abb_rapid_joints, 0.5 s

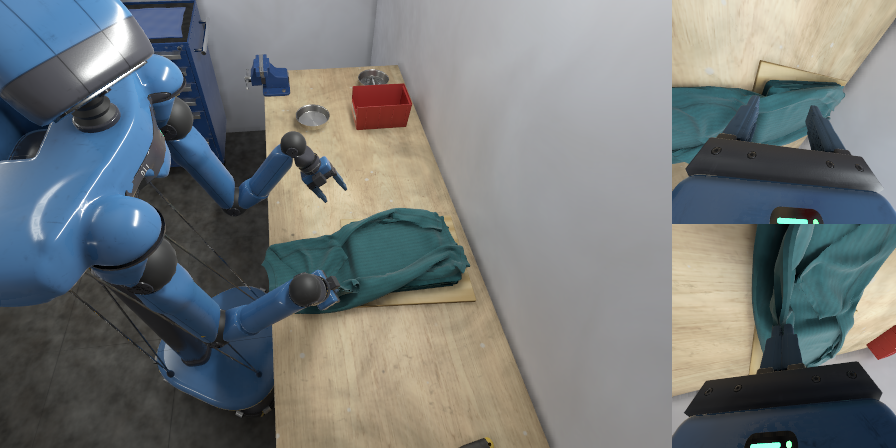R joints 4 3 134 26 -114 -8, 457 -154 1003, 35 37 -86, -37 90 24, 4. L joints -2 10 135 8 -113 -77, 507 170 1052, 52 -14 -84, 85 13 51, 66. Torso joints 687. Base. Camera 373 -624 1991, 11 57 -81, 99 -14 3
T_ROB_R: MoveAbsJ [4.0,2.9,133.7,25.5,-114.0,-7.8], vmax, fine, tool0;
T_ROB_R: g_MoveTo 3.8;
T_ROB_L: MoveAbsJ [-2.5,9.9,135.3,7.6,-112.8,-77.4], vmax, fine, tool0;
T_ROB_L: g_MoveTo 66.4;
Set_torso [687.0];
Set_base [0.0,0.0,0.0];

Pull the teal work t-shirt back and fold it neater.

T_ROB_R: MoveAbsJ [-8.7,4.2,134.8,17.2,-115.2,-7.3], vmax, fine, tool0;
T_ROB_R: g_MoveTo 5.2;
Set_base [0.1,0.0,0.0];
